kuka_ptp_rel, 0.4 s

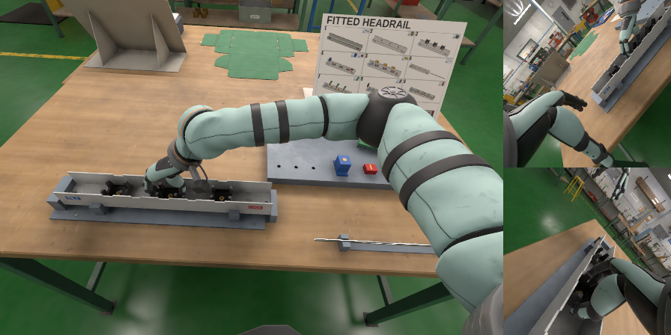R joints 85 40 -79 99 91 -52 24, 477 40 19, 0 0 -100, 34 94 0, 38, tips 12 13 104, 20 63 105, 5 63 104. L joints 59 112 -54 127 109 -47 25, 424 338 131, 0 0 -100, -90 43 0, 81, tips 13 10 103, 18 -89 104, 3 -90 105. Torso joints 229. Base. Head -18 42. Camera 144 -24 466, 61 -23 -76, -30 -95 5

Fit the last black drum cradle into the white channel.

R: PTP_REL {A1 0.70, A2 0.59, A3 0.23, A4 1.05, A5 0.37, A6 -0.55, A7 0.90}
R: GRIP(23.1)
L: PTP_REL {A1 -0.03, A2 0.46, A3 -0.03, A4 0.45, A5 -0.07, A6 0.34, A7 0.02}
